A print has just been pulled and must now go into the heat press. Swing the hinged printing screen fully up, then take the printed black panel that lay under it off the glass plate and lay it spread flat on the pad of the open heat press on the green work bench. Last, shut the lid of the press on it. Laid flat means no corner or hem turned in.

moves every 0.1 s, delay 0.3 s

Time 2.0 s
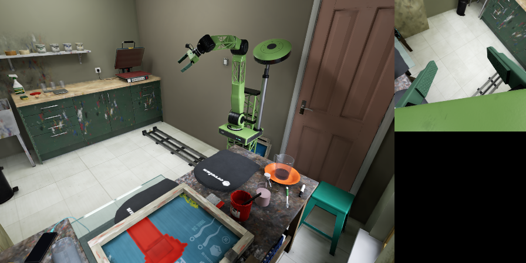C527 R474569634423563507475459588104e597542718

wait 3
Re500495501
R500501500e501491501
Re501488501
Re501487501
Re501486501
Re501484501
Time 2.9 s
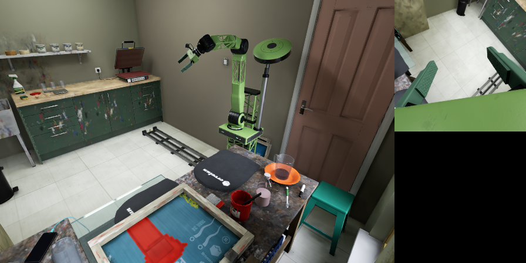C527 R474569634422563507475459588104e597540718

Re500482500
Re500480500
Re500480500
Re500480500
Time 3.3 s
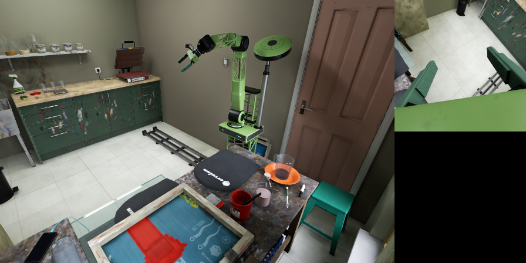C527 R474569634422563508475459588104e597534718

Re500480499
Re499480499
Re499480499
Re499480499
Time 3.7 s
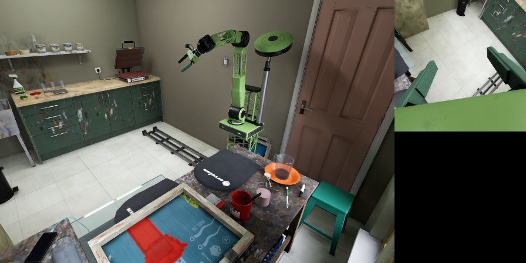C527 R474569634422563507475459588104e597525718

Re499480498
Re498480498
Re498480498
Re498480497
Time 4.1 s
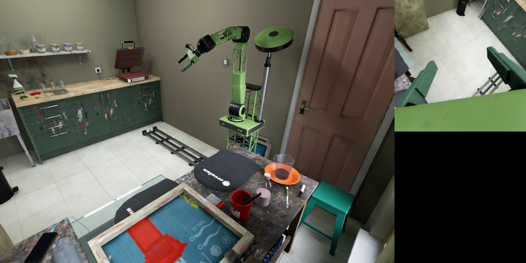C527 R474569634422563507475459588104e597516718

Re498480497
R500500500e498483497
Re498487498
R500499500e499490498
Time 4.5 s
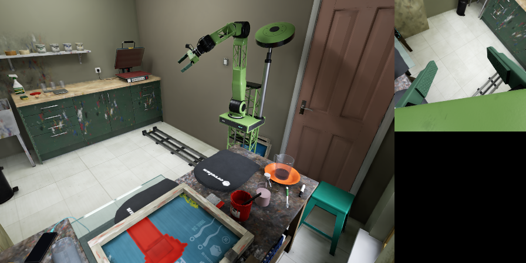C527 R474569634422563507475459588104e596508717

Re499492499
hold
hold
hold
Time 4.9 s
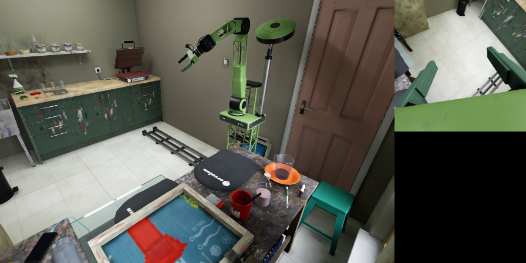C527 R474569634422563507475459588104e595501716

hold
hold
B500505502
B500514506
B500525510
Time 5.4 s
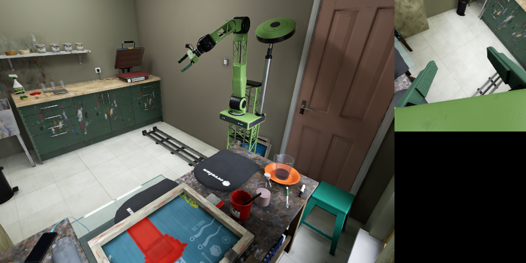C527 R474569634422563507475459588104e595500715

B500535514
B501543518
B502550521
B502555524
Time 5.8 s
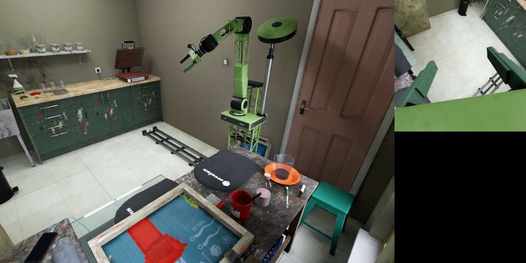C527 R480569628422563506474459587104e599500711

B503560525
B505562526
B506563527
B507563527
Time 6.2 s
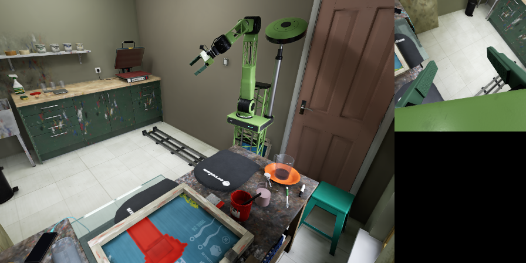C527 R502569604422563501468459586104e615500695

B509560526
B509556524
B509550521
B509543518
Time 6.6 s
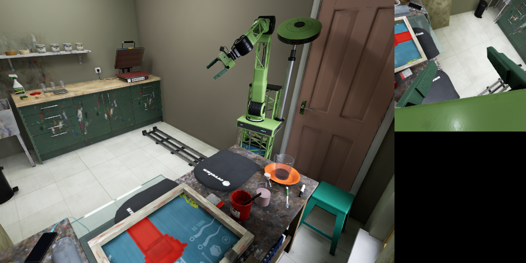C527 R531569574422563495462459583104e637500673

B507535515
B506526512
B504517508
hold
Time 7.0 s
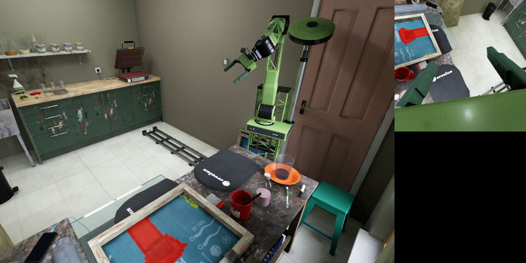C527 R556569549423563490456459580104e654500655

hold
hold
hold
hold
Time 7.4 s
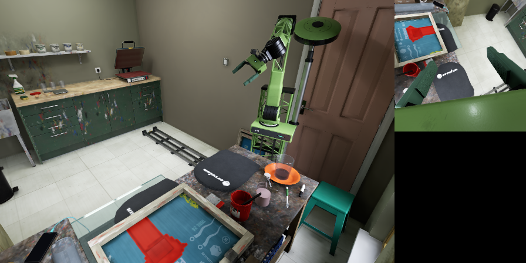C527 R565569540423563488454459579104e661500649

hold
R497505499498502499500
R494510498497505499500
R488518496494509498500
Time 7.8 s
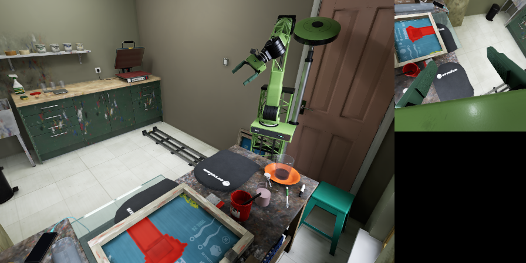C527 R564569541423563488454459579104e661500649

R485524495492512497497
R483528495491514496500
R482530494490515496496
R482530495490515497500
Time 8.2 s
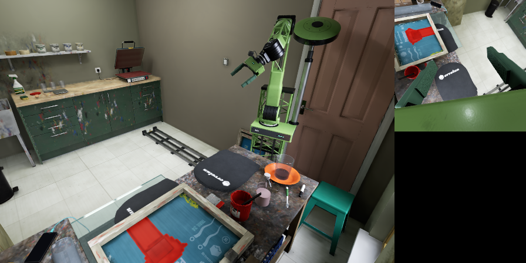C527 R562573540423564490460464584104e659501646

R482529495490515497500
R482530494489515496500
R482530493489515496500
R482530494490515496500
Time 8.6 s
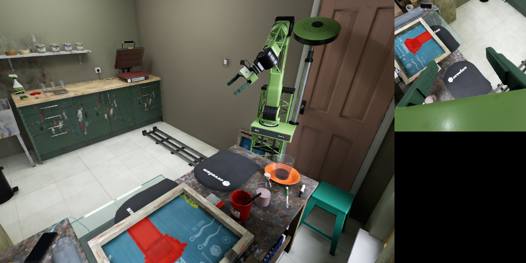C527 R553588537426567498481481596100e650504632

R483530494490515496497
R483530494490515496500
R482530494490515497500
R482530494490514497500
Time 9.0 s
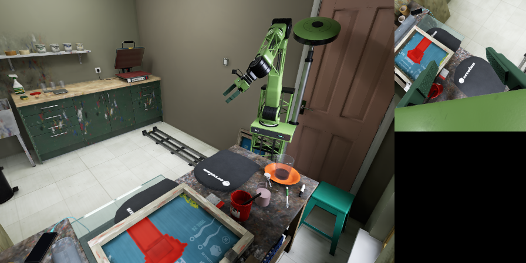C527 R546599535430571503500496600100e644507624

R483530493490514496500
R483530494490515496500
R482531493490515496500
R483530493490515496497
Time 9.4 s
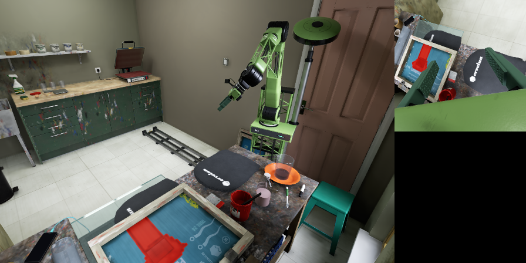C527 R538614532436576507525512596097e633513612

R483530493489515496500
R483530493489515497500
R483530493490514497500
R482530492490514496500
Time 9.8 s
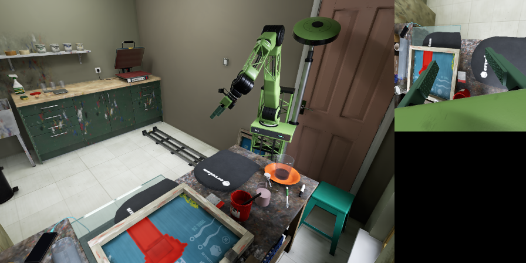C527 R531626529442581509545522586095e625517605

R482530492490515496500
R483530492489515496497
R483530493489515496500
R483529493490515496500
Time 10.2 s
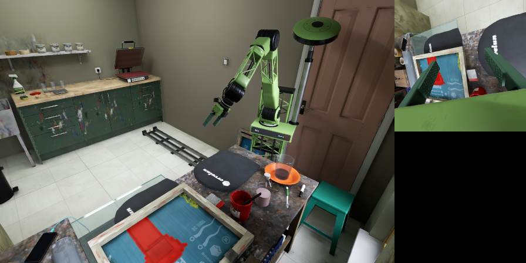C527 R523639526448585509564532570094e616523598

R483530492490514497500
R483530492490514497500
R482529492489515496500
R482530491489515496500
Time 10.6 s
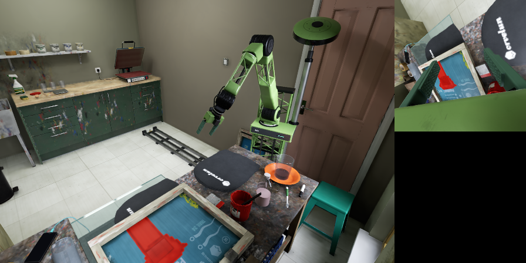C527 R516652523456589506580537547091e605531592

R482530492490515496497
R483530491490515497500
R482530491489515497497
R482529492489514496500
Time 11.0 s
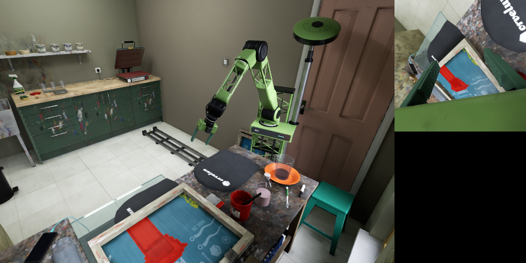C527 R508665519461592501590538522091e595538587

R482529492489514496500
R482529491490515496500
R482529491490515496500
R482529491489515497497
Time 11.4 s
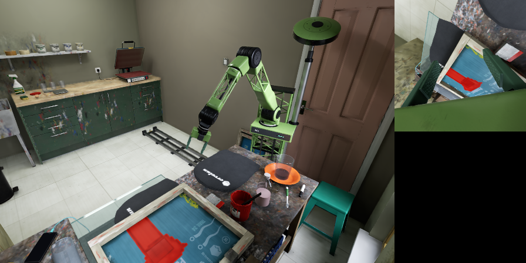C527 R500678515466594495594534495087e585547583

R483529491489515497496
R482530491490515496500
R481533491490514496500
R483537492489514497500
